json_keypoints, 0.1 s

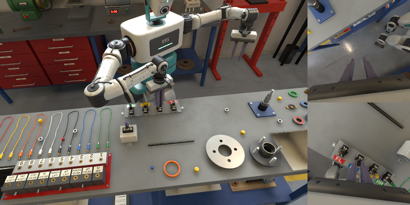R 302 -166 60, -1 0 -100, -14 -99 0, 13. L 360 400 142, 0 0 -100, -79 -61 0, 34. Base. Camera 839 -594 797, -55 40 -73, 61 79 -3
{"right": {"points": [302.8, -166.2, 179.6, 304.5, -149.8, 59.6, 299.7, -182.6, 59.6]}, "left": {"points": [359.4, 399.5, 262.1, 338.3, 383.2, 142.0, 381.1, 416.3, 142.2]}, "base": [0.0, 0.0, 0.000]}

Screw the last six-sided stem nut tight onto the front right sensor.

{"right": {"points": [302.6, -166.3, 179.6, 308.7, -157.9, 59.6, 297.2, -174.5, 59.6]}, "left": {"points": [359.6, 399.5, 262.1, 338.4, 383.2, 142.0, 381.3, 416.2, 142.2]}}
